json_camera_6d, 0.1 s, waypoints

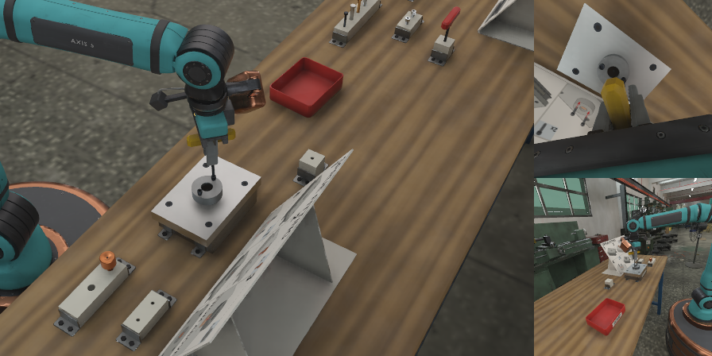R -106 -45 1254, -2 68 73, -27 -71 65, 17. Camera 1041, 2 -68 -73
{"arm": {"position": [-0.106, -0.045, 1.254], "rotation": [-0.963, 0.183, -0.196, -0.267, -0.709, 0.653], "gripper": 0.017}}

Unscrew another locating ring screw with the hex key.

{"arm": {"position": [-0.105, -0.043, 1.254], "rotation": [-0.656, 0.543, -0.524, -0.755, -0.491, 0.436], "gripper": 0.000}}
